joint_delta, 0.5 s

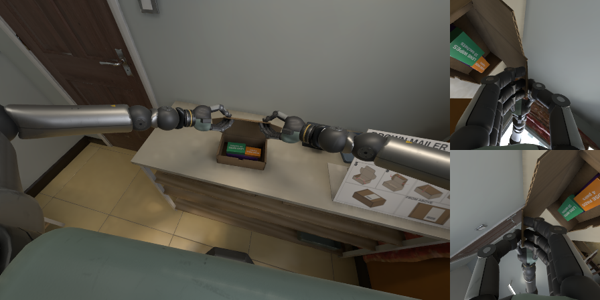R joints 82 58 -103 114 -4 -3 -75, 612 -62 1013, 53 77 -35, -54 0 -84, 0, tips 0 -12 144, 23 5 147, 0 4 145, -23 3 145. L joints 90 60 -113 114 0 -1 -73, 615 89 1014, 55 -76 -35, 55 0 84, 0, tips 0 10 145, 23 -7 146, 0 -6 147, -23 -5 146. Torso joints 726. Base. Head 10 52. Camera 128 13 1445, 60 11 -79, 17 -99 0

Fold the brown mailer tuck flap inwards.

R346479462467827537126500t500514493i500488495m500494497r500497498 L334471466463831513124500t500484492i500509496m500509497r500506497 B500500500 E499500
